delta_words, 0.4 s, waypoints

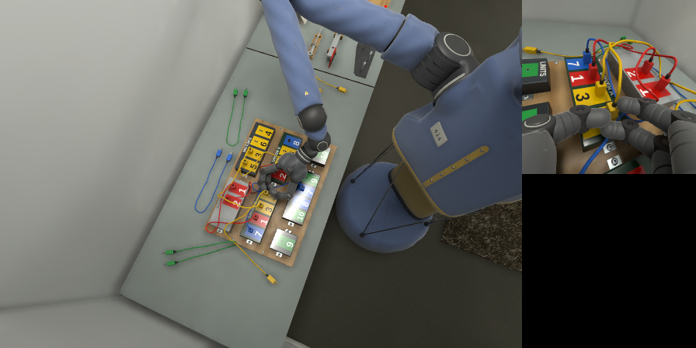R -29 1086 295, -66 55 -51, -68 -14 72, 0, tips 0 -9 155, 15 19 164, -15 0 155. Base. Camera 2005, -5 95 32, 100 5 0

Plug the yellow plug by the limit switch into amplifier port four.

R left 1 up 2 near 3 tipaway 0t500513492i500476485m500494497 B500500500
